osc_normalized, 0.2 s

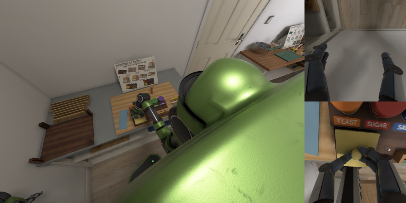R 443 -246 74, 0 -4 -100, -23 -97 4, 12, tips 0 -15 144, 12 16 146, -12 14 146. L 407 530 84, 11 8 -99, -86 50 -6, 126, tips 0 75 145, 12 -74 147, -12 -74 147. Base. Head -45 55. Camera 83 -49 871, 40 -40 -82, -70 -71 0

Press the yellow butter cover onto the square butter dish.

[0.000, 0.002, -0.048, 0.000, 0.000, 0.000, 1.00, 0.000, 0.000, 0.000, 0.000, 0.000, 0.000, 0.000, 0.000, 0.000, 0.000, 0.000, 0.000, 0.000, 0.000, 0.000, -1.00, 0.000, 0.000, 0.000, 0.000, 0.000, 0.000, 0.000, 0.000, 0.000, 0.000, 0.000, 0.000, 0.000, 0.000]
